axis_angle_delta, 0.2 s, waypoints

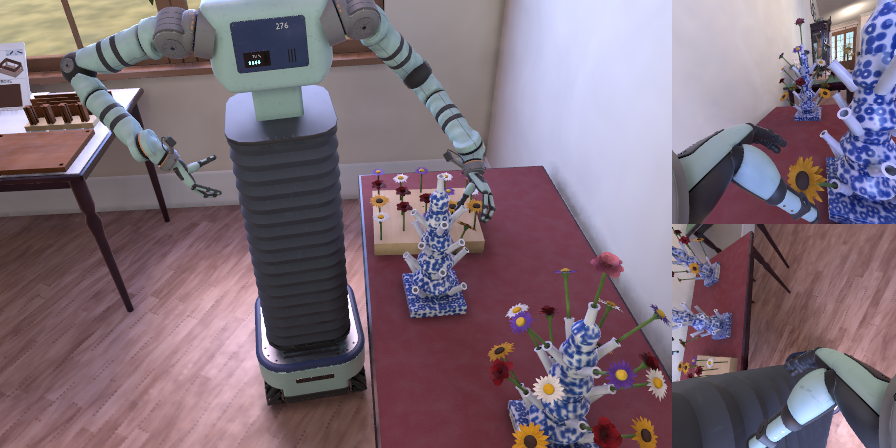R 122 -202 1001, -33 92 -22, 54 -1 -84, 81, tips 13 -10 103, 18 89 104, 3 90 105. L 307 485 890, 40 -46 -80, -84 -52 -12, 77, tips 13 5 105, 20 -84 105, 6 -84 105. Base. Camera 1449 -1 1781, -79 8 -60, 14 99 -6

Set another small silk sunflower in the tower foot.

right position: -0.1 0.0 0.0; rotation: -0.60 -0.79 -0.11 0.4; thumb: 0.0 0.0 0.0
left position: -2.6 0.6 1.8; rotation: 0.54 0.09 -0.84 16.1; gripper: 7.6; thumb: 0.0 0.0 0.0; index: 0.0 0.0 0.0; middle: 0.0 0.0 0.0
base: 0.0 0.0 0.0
